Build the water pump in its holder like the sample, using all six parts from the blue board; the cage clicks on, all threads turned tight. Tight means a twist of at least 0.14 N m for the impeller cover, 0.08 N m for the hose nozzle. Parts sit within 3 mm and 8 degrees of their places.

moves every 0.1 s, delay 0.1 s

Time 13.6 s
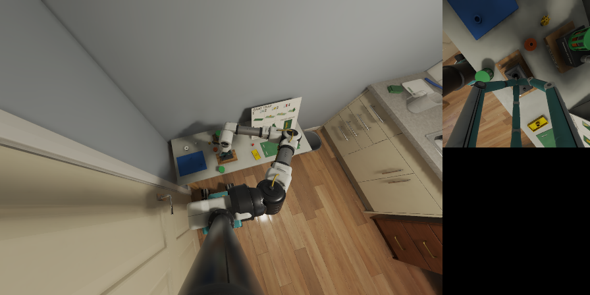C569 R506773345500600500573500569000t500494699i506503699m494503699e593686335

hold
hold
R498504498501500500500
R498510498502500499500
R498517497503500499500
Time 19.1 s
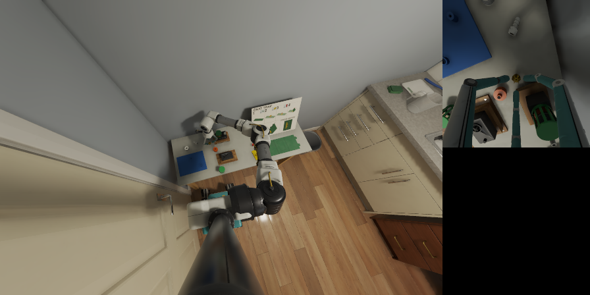C569 R475788377500600500559500581037t500475700i522513700m479512699e555693345

R498512500
R498512500
R499510499
R500508499500500500500
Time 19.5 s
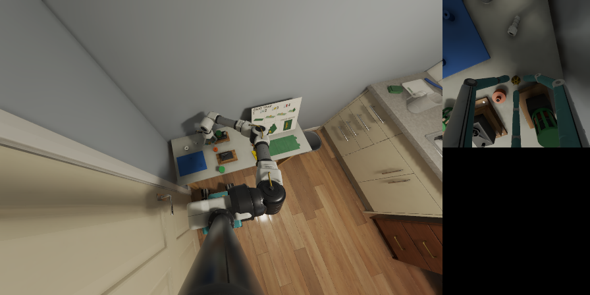C569 R475791378500600500559500581037t500475700i522513700m479512699e554694345

hold
hold
R499500499
hold
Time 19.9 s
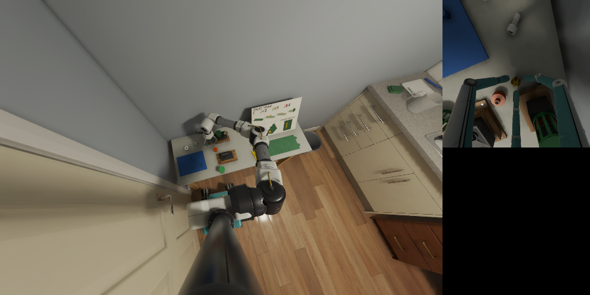C569 R475794378500600500559500581037t500475700i522513700m479512699e553695344

hold
Rt500505500i495497499m504498500
hold
Rt500505500i495497500m504498500
Rt500505500i496498500m504498500
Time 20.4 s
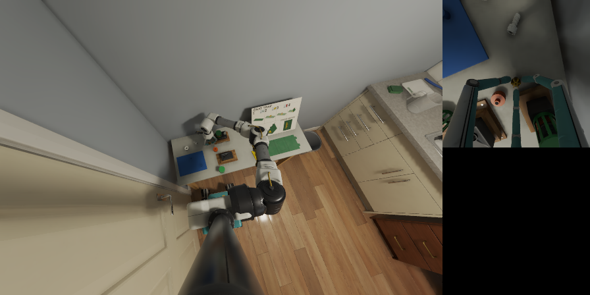C569 R474794378500600500559500581028t500480700i517510699m482510699e553695344

Rt500505500i496498500m504498500
Rt500505500i496497500m504498500
Rt500505500i496497500m504498500
Rt500505500i496497500m504498500
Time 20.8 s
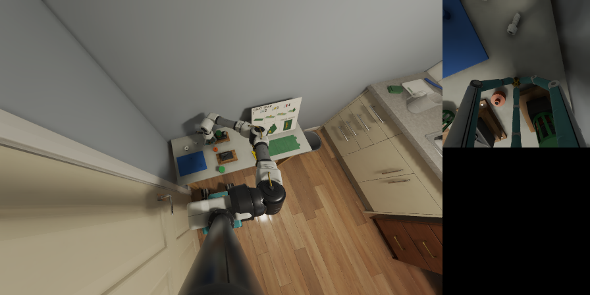C569 R474794378500600500559500581016t500486700i512507699m487508699e553695344

Rt500506500i499500500m504497500
Rt500502500m504497500
Rm505497499
Rt500506498i494495498m505496498
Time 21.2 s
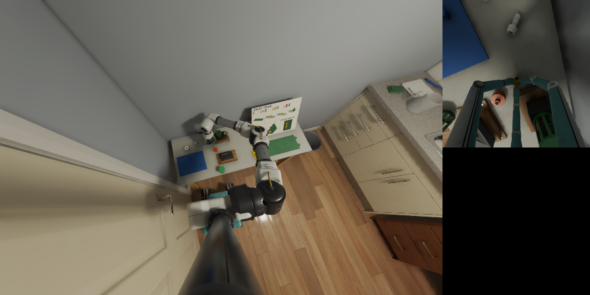C569 R474794378500600500559500581013t500489700i512508700m489507700e553695344

Rt500512496i487492495m511493495
Rt500513495i486492494m512492494
R500495499i488492495
R499487499i488492495m512492495
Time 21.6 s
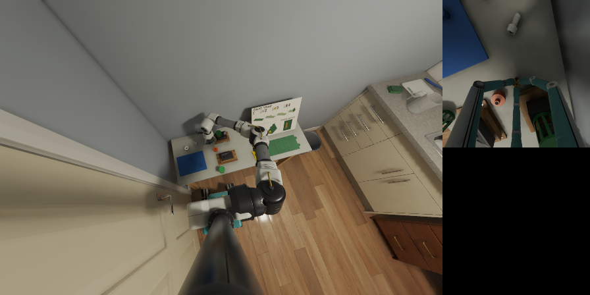C569 R475794378500600500559500581008t500491699i509506699m491506699e553695344

R503477496503499502500m512491495
R508466490509496505500t500511496i488491495
R518461481514494507500t500512496i487490495m513490495
R527460471517492509500t500513495i485490493m515489493
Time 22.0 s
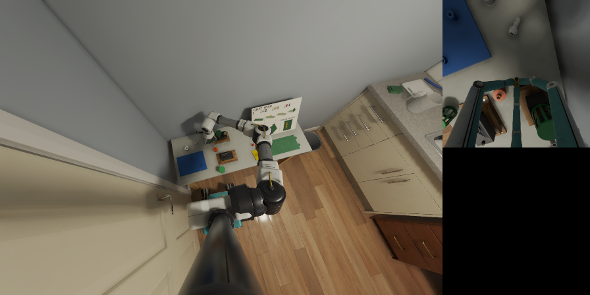C569 R476787376497600505557497582008t500491699i509506699m491506699e558693345

R534464464518491508500t500514495i484489493m516489493
R539470459519491508500
R540475457516491505500
R541479457510491501500m516489493
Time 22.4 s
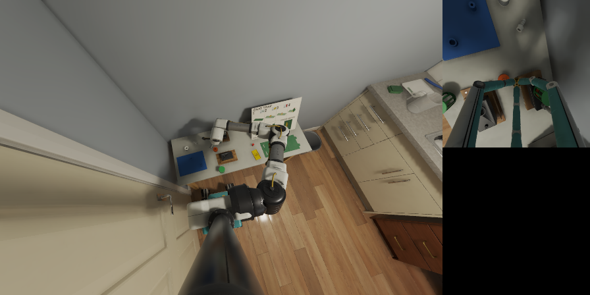C569 R486776368487596525550485585007t500492699i509506699m491506699e579687342

R540483458501492497500
R540487461493492492500
R537491465487492489500
R533495470483491488500
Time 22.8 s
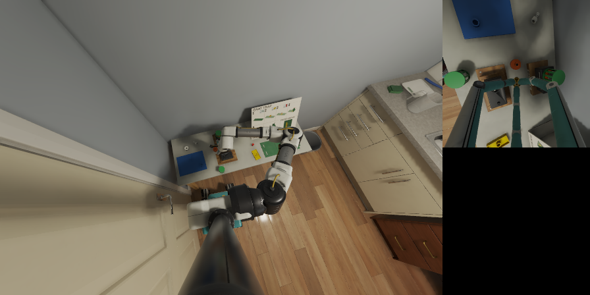C569 R499771355487596526541482589007t500492699i509506699m491506699e594682336

R525500477482491489500
R516503485482491490500
R509504491485492492500
hold
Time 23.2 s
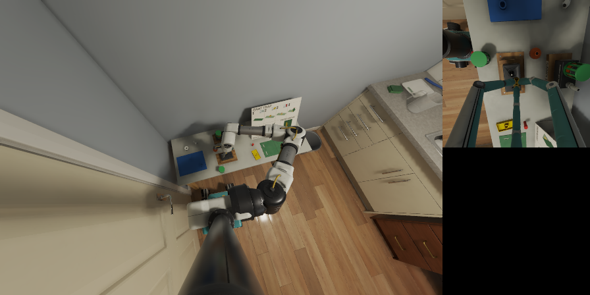C569 R508771347497600506531495595007t500492699i509506699m491506699e596679336

R501501498495498498500
Ri485489493m515488493
hold
hold
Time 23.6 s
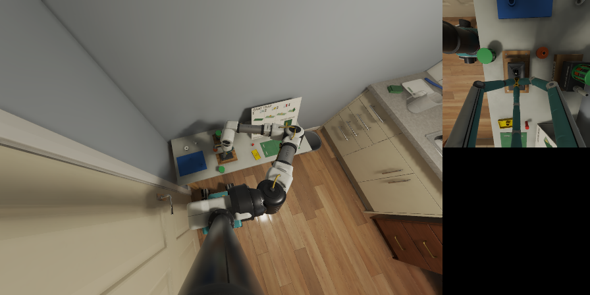C569 R509772346500600500528500596007t500491699i509506699m491506699e595679337

R496503498
R493507496499500499500
R492511495
R493512496
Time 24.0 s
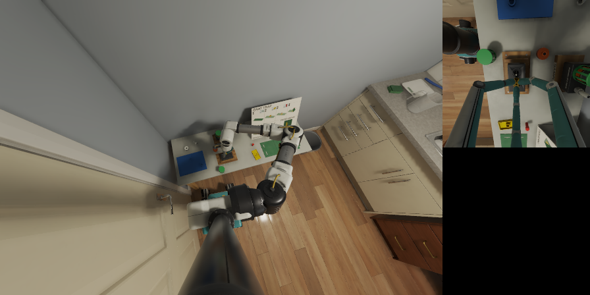C569 R508773346500600499528501596007t500491699i508506699m491505699e594680337

R496510497
R498507498
R499505499
R499504499
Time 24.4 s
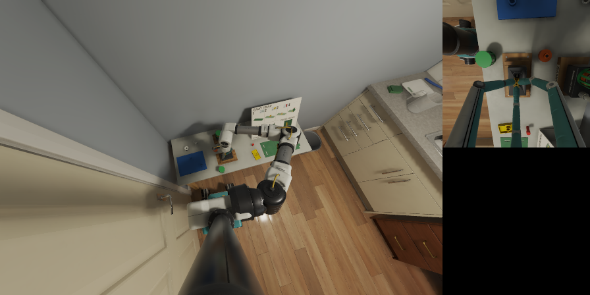C569 R507777345501600499528501596007t500491699i508506699m491505699e592682338

R498504499
R497503499
R497502499i486488494
R497502500
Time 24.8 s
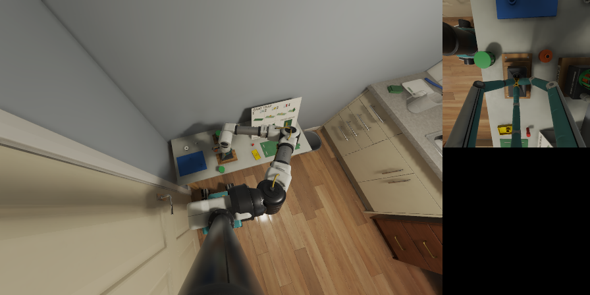C569 R506778345501600499528501596007t500491699i508506699m491505699e591683338

R498503499
R499505499
R499505499
R500505499
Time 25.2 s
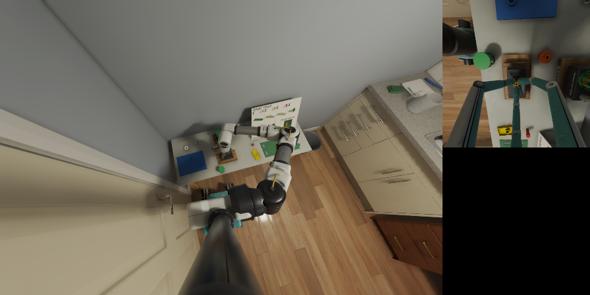C569 R506779345500600499528501596007t500491699i509505699m491505699e591683338

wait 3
R501503499
R501504499
R501505499
R501506499
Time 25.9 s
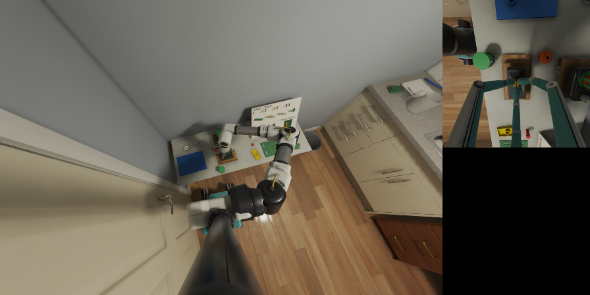C569 R506779345500600499528501596007t500491699i509505699m491505699e591684338

hold
hold
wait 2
R501506499
R501507499
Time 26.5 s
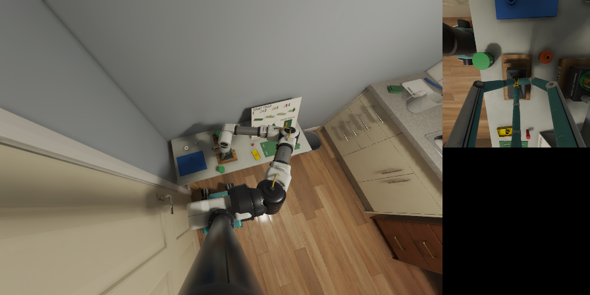C569 R506780346500600499528501596007t500491699i509505699m491505699e591684338

R501509499
R501510499i484490493m516490493
R501512499
R501512499
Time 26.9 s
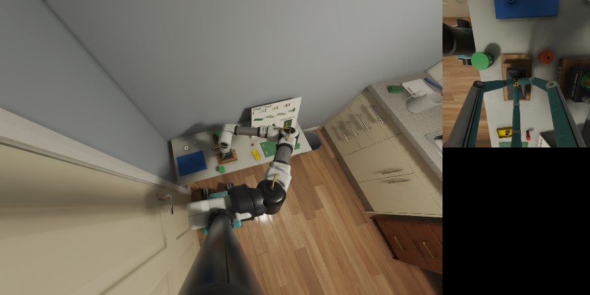C569 R506781346500600499528501596007t500491699i509506699m491506699e591684338

R501511498
R501508498
hold
hold
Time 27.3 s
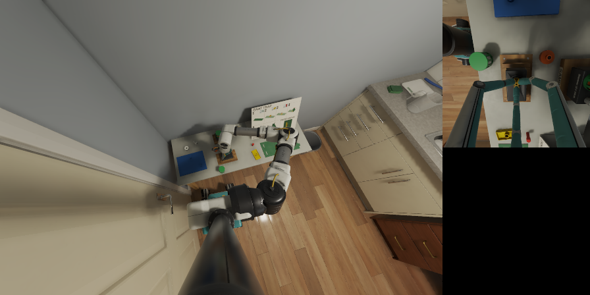C569 R506783346500600499528501596007t500491699i509506699m491506699e590685338

R500508498t500517493i480488491m520488491
R499510498t500524490i472483486m528483486
R499512498t500525489i471482485m529482485
R500513498t500524490
R500513499
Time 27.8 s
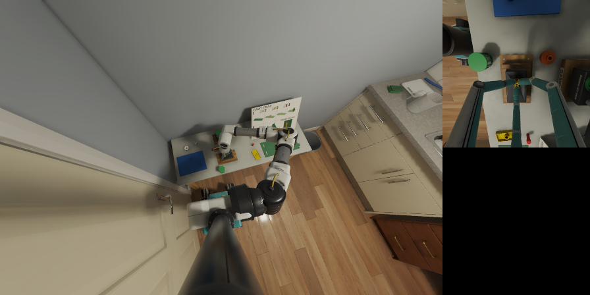C569 R506784346500600499528501596006t500493698i508506698m492506698e590686338

R500514499
R500514499
R500513499
R500513499
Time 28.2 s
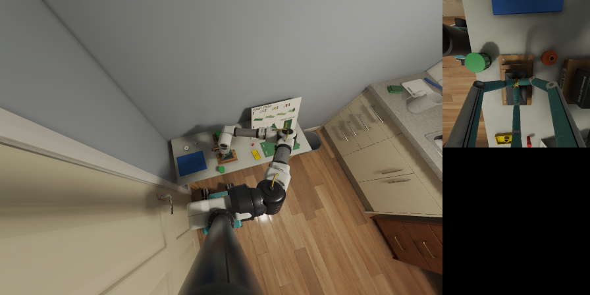C569 R505787346500600499528501596005t500493698i508506698m492506698e589687338

R500515499
R500516499
R500515499
R501511499
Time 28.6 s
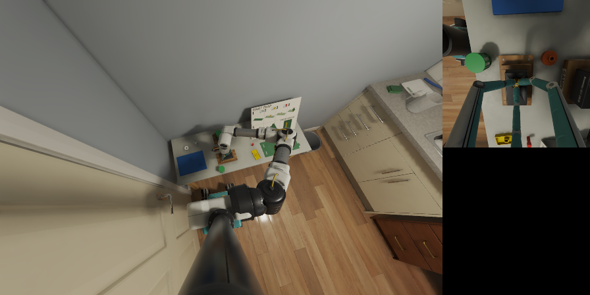C569 R505787347500600499528501596005t500493698i507506698m492506698e589687339

R501506499
R501501499
R500498499
R500497498
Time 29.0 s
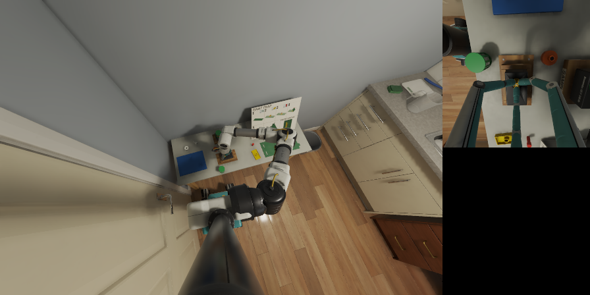C569 R505786346500600499528501596005t500493698i508506698m492506698e589687338

hold
R500498498
hold
hold
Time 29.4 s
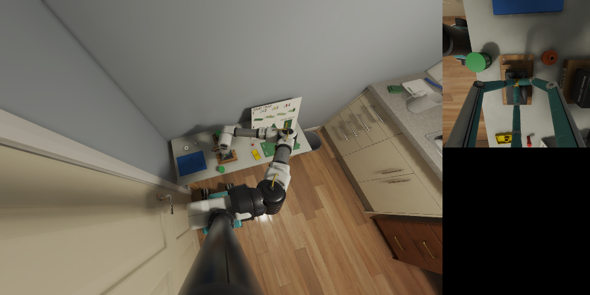C569 R506786345501600499528501596005t500493698i508506698m492506698e589687337

R499500499t500518493i478486490m522486490
Rt500506498i492495497m508495497
Rt500499500i501500500m499500500
Rt500499500i501500500m499500500
Rt500499500i501501500m499501500
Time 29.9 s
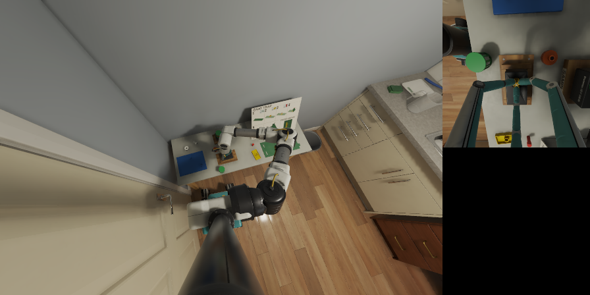C569 R506786345501600499528501596009t500491699i509507699m490506699e589687337

Rt500498500i502501500m499501500
Rt500493500i505503500m495503500
Rt500485500i513506500m488507500
Rt500476501i520511501m480511501
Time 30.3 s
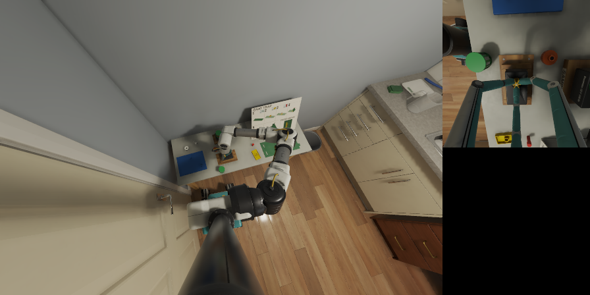C569 R506786345501600499528501596011t500489698i510507698m489507698e589687337

Rt500476501i525513501m475514501
Rt500491501i510505501m490505501
Rt500500501i500500501m500499500
Rt500503500
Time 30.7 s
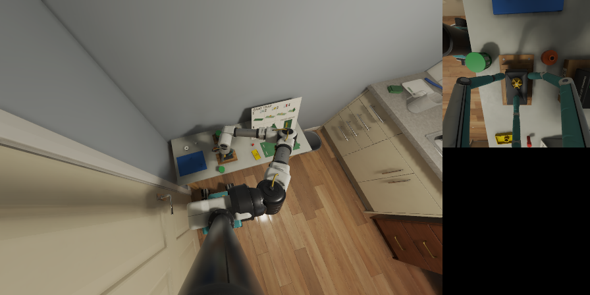C569 R506786345501600499528501596064t500463699i533519699m466520699e589687337

Rm503498500
hold
hold
R499497499
R499491500
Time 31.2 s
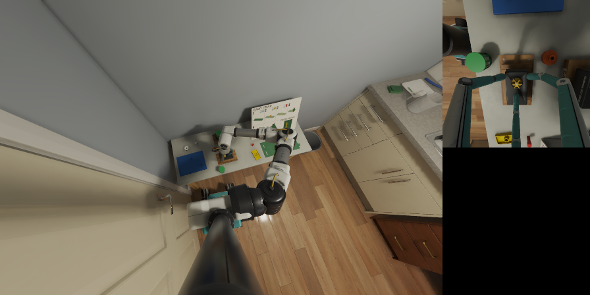C569 R506786345501600499528501596055t500466699i529517700m471516699e589687337

R496484503
R485483513504502502500
R473488523508505505500
R464497532512507507500
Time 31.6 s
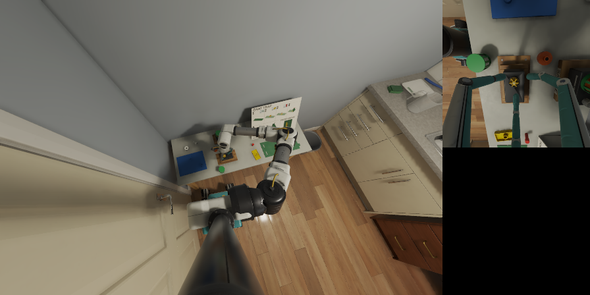C569 R503782348499600501529500596055t500466699i529517700m471516699e589686338

R460506536512508507500
R463514534506508504500
R468519530498508499500
R477519522492508496500
